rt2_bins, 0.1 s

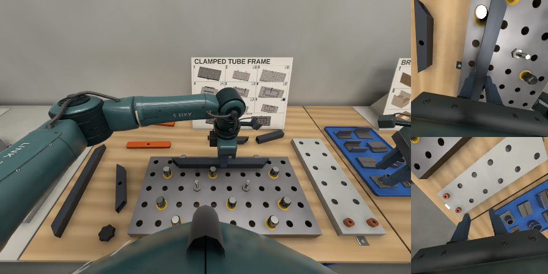R 339 -468 992, 0 1 -100, 93 -37 0, 42. L 427 -57 933, 0 -1 -100, -100 0 0, 25. Base. Head 0 45. Camera 111 0 1352, 71 0 -71, 0 -100 0

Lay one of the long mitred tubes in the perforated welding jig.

0 128 128 128 128 128 128 158 128 129 125 128 128 128 255 128 128 128 128 128
